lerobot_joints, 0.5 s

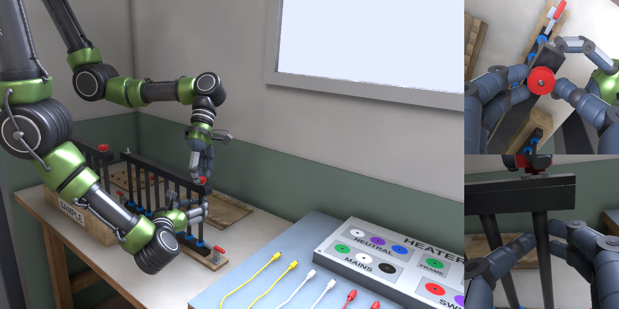R joints 21 -2 48 86 -95 -45, 449 -124 175, 82 57 0, 57 -82 0, 8, tips 0 -12 145, 12 13 145, -12 13 145. L joints -35 19 78 40 -97 92, 453 -119 253, 0 1 -100, -60 -80 -1, 23, tips 0 21 144, 12 -20 146, -12 -18 146. Torso joints 836. Base. Camera 233 -933 619, 34 88 -34, 94 -34 3
{"right_j1.pos": 21.4, "right_j2.pos": -2.2, "right_j3.pos": 47.7, "right_j4.pos": 85.5, "right_j5.pos": -94.6, "right_j6.pos": -44.8, "right_grip.pos": 6, "right_thumb_x.pos": 0.0, "right_thumb_y.pos": -12.1, "right_thumb_z.pos": 145.1, "right_index_x.pos": 11.5, "right_index_y.pos": 12.6, "right_index_z.pos": 145.4, "right_middle_x.pos": -11.5, "right_middle_y.pos": 12.5, "right_middle_z.pos": 145.5, "left_j1.pos": -34.5, "left_j2.pos": 18.8, "left_j3.pos": 77.8, "left_j4.pos": 39.8, "left_j5.pos": -96.7, "left_j6.pos": 92.4, "left_grip.pos": 18, "left_thumb_x.pos": 0.0, "left_thumb_y.pos": 20.9, "left_thumb_z.pos": 144.0, "left_index_x.pos": 11.5, "left_index_y.pos": -20.5, "left_index_z.pos": 146.1, "left_middle_x.pos": -11.5, "left_middle_y.pos": -18.4, "left_middle_z.pos": 145.7, "t1.pos": 836.2, "forward.pos": 0.0, "left.pos": 0.0, "turn_left.pos": 0.0}

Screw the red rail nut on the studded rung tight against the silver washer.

{"right_j1.pos": 21.4, "right_j2.pos": -2.0, "right_j3.pos": 47.4, "right_j4.pos": 85.5, "right_j5.pos": -94.6, "right_j6.pos": -44.9, "right_grip.pos": 0, "right_thumb_x.pos": 0.0, "right_thumb_y.pos": 9.6, "right_thumb_z.pos": 134.5, "right_index_x.pos": 11.5, "right_index_y.pos": -5.6, "right_index_z.pos": 136.4, "right_middle_x.pos": -11.5, "right_middle_y.pos": -6.5, "right_middle_z.pos": 136.4, "left_j1.pos": -39.3, "left_j2.pos": 8.5, "left_j3.pos": 91.9, "left_j4.pos": 15.5, "left_j5.pos": -63.2, "left_j6.pos": 156.2, "left_grip.pos": 19, "left_thumb_x.pos": 0.0, "left_thumb_y.pos": 20.0, "left_thumb_z.pos": 144.4, "left_index_x.pos": 11.5, "left_index_y.pos": -21.2, "left_index_z.pos": 146.1, "left_middle_x.pos": -11.5, "left_middle_y.pos": -19.2, "left_middle_z.pos": 145.6, "t1.pos": 836.1, "forward.pos": 0.0, "left.pos": -0.1, "turn_left.pos": 0.0}
